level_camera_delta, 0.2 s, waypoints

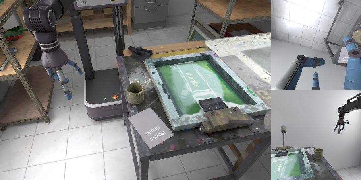R -288 449 531, 1 100 -6, 100 -1 -2, 113, tips 0 18 126, 76 44 144, -76 44 144. Camera 678, -1 68 74, 100 2 0

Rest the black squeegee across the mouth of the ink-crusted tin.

R618499528493529496499i499500500m501500500
